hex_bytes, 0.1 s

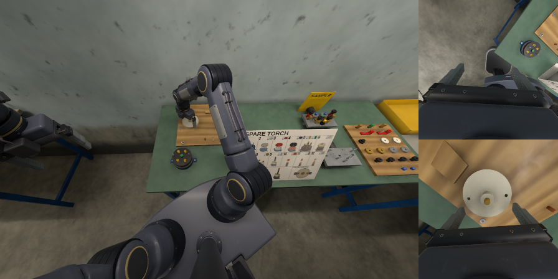R -140 713 563, 0 100 0, 81 0 -59, 110. L -408 356 164, 0 100 0, 85 0 52, 110. Base. Head -32 59. Camera 765, 0 86 51, 100 0 0

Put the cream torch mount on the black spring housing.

7FF80383C800800800000800800800800800800000800800800800800
